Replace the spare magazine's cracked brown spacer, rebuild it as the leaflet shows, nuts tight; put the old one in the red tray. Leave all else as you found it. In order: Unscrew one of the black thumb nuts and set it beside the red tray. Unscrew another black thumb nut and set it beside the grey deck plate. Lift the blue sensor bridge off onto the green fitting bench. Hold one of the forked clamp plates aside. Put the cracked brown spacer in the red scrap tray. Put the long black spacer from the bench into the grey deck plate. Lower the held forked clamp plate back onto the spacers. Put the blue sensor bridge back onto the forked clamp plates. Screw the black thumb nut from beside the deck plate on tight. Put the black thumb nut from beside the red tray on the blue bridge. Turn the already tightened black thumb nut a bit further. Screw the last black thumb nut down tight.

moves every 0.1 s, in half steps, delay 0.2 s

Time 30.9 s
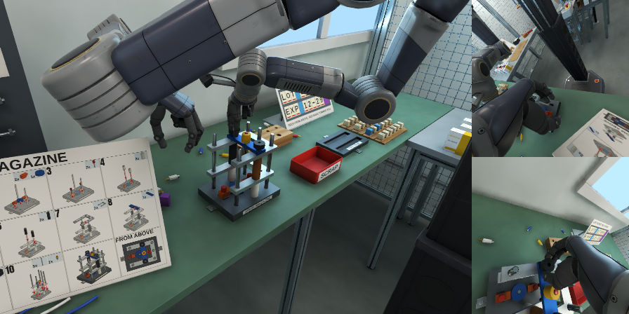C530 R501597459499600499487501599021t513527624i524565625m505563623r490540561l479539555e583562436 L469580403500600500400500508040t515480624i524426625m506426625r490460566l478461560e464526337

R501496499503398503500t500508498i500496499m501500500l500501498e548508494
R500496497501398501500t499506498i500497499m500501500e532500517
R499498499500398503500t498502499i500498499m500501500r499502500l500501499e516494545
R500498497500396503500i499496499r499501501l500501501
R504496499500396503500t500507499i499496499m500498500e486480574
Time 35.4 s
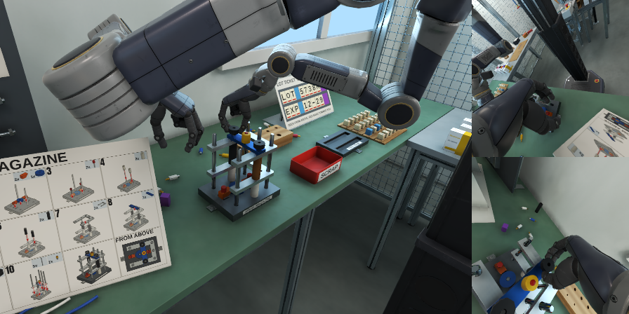C530 R501597460501600500405501532024t515527624i524567625m506565624r490541557l479541552e599565435 L469580403500600500400500508040t515480624i524426625m506426625r490460566l478461560e464526337

R503496497500394503500t501512497i499492498m500496499
R503496497499392501500t502520494i498488496m500492497
R504498499499390501500t502522493i499487496m499491497r500501499l500500499
R506498497500390500500t502520494
R504496496500390500500t502518495l500501499
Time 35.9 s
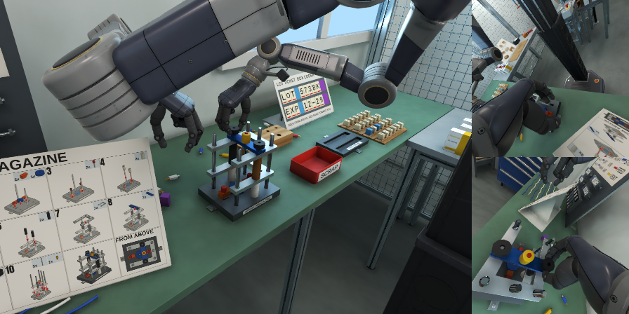C530 R500597460500600500415500447023t514528624i524566625m507565624r490542558l478541553e593559454 L469580403500600500400500508040t515480624i524426625m506426625r490460566l478461560e464526337

R504496496500390500500t502516496i498488497m500493498r500501499e400420547
R506496497499424501500t501507498i499495499m500497499
R506496500499474499500t500501500i500501500m500501500r500499500l500499500
R507498499500530497500t500499500i500502500m500502500r500499501
R507498499501580499500t500498500i500503500m500503500
